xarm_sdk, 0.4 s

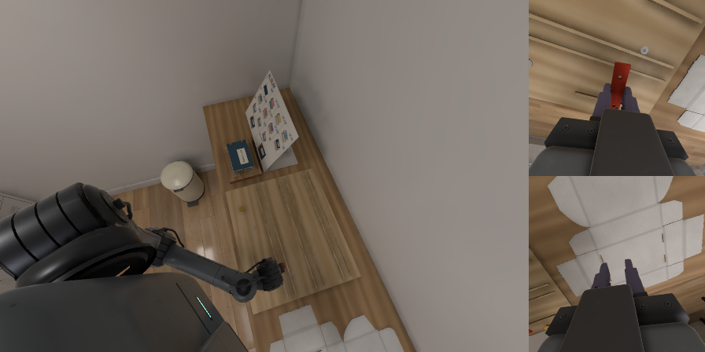R 139 -358 160, 3 -20 -98, -55 -82 15, 30. L 204 0 84, 7 -4 -100, -32 -95 2, 23. Base. Head 47 66. Camera 201 44 943, 28 30 -91, 73 -68 0
right.set_servo_cartesian([139.1, -357.7, 159.7, 171.3, -7.9, -32.6])
right.set_gripper_position(268)
left.set_servo_cartesian([203.5, 0.3, 83.6, 179.1, -4.7, -18.7])
left.set_gripper_position(208)
base.move(0.0, 0.0, 0.0)
head.move(46.9, 66.0)

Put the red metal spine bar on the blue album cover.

right.set_servo_cartesian([139.3, -358.1, 159.8, 171.2, -7.9, -32.6])
left.set_servo_cartesian([258.9, 108.5, 93.2, 179.1, -3.8, -20.6])
left.set_gripper_position(126)
base.move(0.1, 0.0, 0.0)
